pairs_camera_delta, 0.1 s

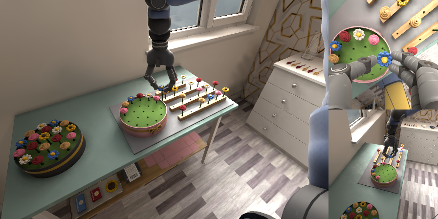R -14 -105 702, 1 73 68, 98 12 -14, 26, tips 0 -24 176, 15 25 178, -15 23 177. Base. Camera 595, 0 -73 -68

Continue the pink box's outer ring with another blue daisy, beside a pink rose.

position x=-6 y=+7 z=-1 rotation rx=-0.4 ry=-0.2 rz=+0.2 grip=-15 thumb thumb_x=+0 thumb_y=+10 thumb_z=-3 index index_x=+0 index_y=-10 index_z=-3 middle middle_x=+0 middle_y=-7 middle_z=-2 | base forward=+0 left=+0 turn_left=+0.0
